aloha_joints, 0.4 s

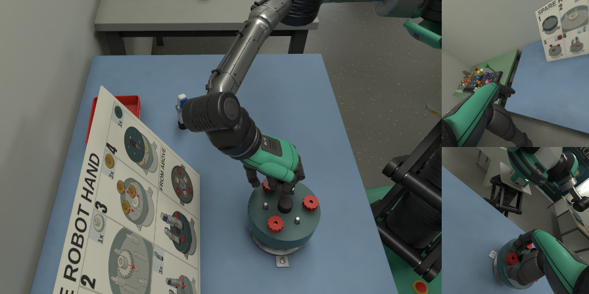R joints 105 39 -97 66 129 -102 -113, 524 -211 115, 1 1 -100, -79 62 0, 30, tips 15 24 124, 24 69 125, 6 69 125, -10 40 66, -22 39 59. L joints 86 48 -50 112 59 -98 49, 543 178 242, 0 0 -100, -100 0 0, 96, tips 15 12 123, 21 -106 124, 4 -106 125, -12 -107 122, -28 -104 102. Torso joints 196. Base. Camera 849 8 686, -42 -46 -78, -75 66 2
[1.494, 0.846, -0.877, 1.954, 1.032, -1.711, 0.864, 1.00, 0.015, 0.012, 0.123, 0.021, -0.106, 0.124, 0.004, -0.106, 0.125, -0.012, -0.107, 0.122, -0.028, -0.104, 0.102, 1.833, 0.689, -1.701, 1.152, 2.251, -1.784, -1.970, 0.31, 0.015, 0.024, 0.124, 0.024, 0.069, 0.125, 0.006, 0.069, 0.125, -0.010, 0.040, 0.066, -0.022, 0.039, 0.059, 0.196, 0.000, 0.000, 0.000]

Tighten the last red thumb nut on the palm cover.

[1.493, 0.845, -0.877, 1.953, 1.032, -1.711, 0.864, 1.00, 0.015, 0.012, 0.123, 0.021, -0.106, 0.124, 0.004, -0.106, 0.125, -0.012, -0.107, 0.122, -0.028, -0.104, 0.102, 1.840, 0.575, -1.742, 1.068, 2.174, -1.937, -2.273, 0.19, 0.015, 0.032, 0.124, 0.023, 0.066, 0.125, 0.006, 0.066, 0.126, -0.010, 0.040, 0.066, -0.021, 0.039, 0.059, 0.196, 0.000, 0.000, 0.000]
